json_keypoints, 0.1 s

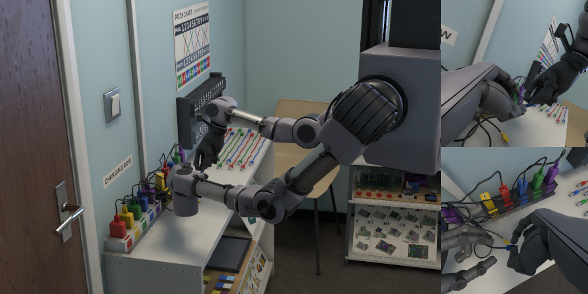R 679 -100 111, -25 57 -78, 76 -39 -52, 0, tips 15 34 109, 22 54 110, 5 45 64, -12 42 57, -28 40 52. L 679 -49 119, 12 -94 -32, -91 3 -42, 23, tips 20 -28 124, 22 -66 125, 5 -66 125, -11 -32 67, -26 -32 61. Base. Camera -294 1228 785, 53 -78 -34, -83 -55 -3
{"right": {"points": [708.7, -168.1, 205.2, 671.6, -95.8, 116.3, 686.8, -103.7, 105.8], "thumb": [15.4, 34.4, 108.7], "index": [21.5, 54.3, 110.0], "middle": [5.0, 44.8, 64.2], "ring": [-11.6, 41.8, 57.3], "little": [-27.7, 40.0, 52.0]}, "left": {"points": [664.1, 63.4, 158.0, 659.4, -48.7, 110.2, 698.7, -49.8, 128.5], "thumb": [20.4, -28.0, 124.4], "index": [22.2, -66.3, 125.3], "middle": [5.0, -66.3, 124.9], "ring": [-10.6, -32.4, 67.2], "little": [-25.9, -32.2, 60.6]}, "base": [0.0, 0.0, 0.000]}

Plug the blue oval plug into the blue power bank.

{"right": {"points": [708.2, -168.5, 205.0, 671.0, -96.4, 116.1, 686.2, -104.2, 105.6], "thumb": [17.2, 38.7, 106.7], "index": [21.6, 50.4, 107.5], "middle": [5.0, 44.8, 64.1], "ring": [-11.5, 41.5, 57.6], "little": [-27.5, 40.1, 52.0]}, "left": {"points": [652.7, 50.8, 147.5, 659.6, -62.8, 103.7, 698.0, -59.8, 123.4], "thumb": [20.3, -27.7, 124.7], "index": [22.1, -66.0, 124.5], "middle": [5.0, -66.5, 124.9], "ring": [-11.0, -32.7, 67.5], "little": [-25.8, -32.8, 60.3]}, "base": [0.0, 0.2, 0.000]}
